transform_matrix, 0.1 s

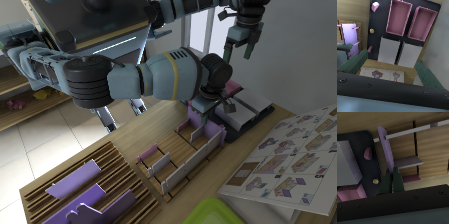R 531 107 855, 0 0 -100, 0 -100 0, 4. L 495 292 999, 0 0 -100, 10 99 0, 110. Base. Camera 746 -237 1322, -53 43 -73, 66 75 -4
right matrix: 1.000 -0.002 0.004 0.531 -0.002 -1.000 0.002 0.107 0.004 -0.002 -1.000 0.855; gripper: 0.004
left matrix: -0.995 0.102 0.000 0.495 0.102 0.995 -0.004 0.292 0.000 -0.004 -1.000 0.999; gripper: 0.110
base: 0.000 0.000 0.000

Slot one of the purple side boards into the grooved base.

right matrix: 1.000 -0.002 0.005 0.531 -0.002 -1.000 0.003 0.107 0.005 -0.003 -1.000 0.853; gripper: 0.000
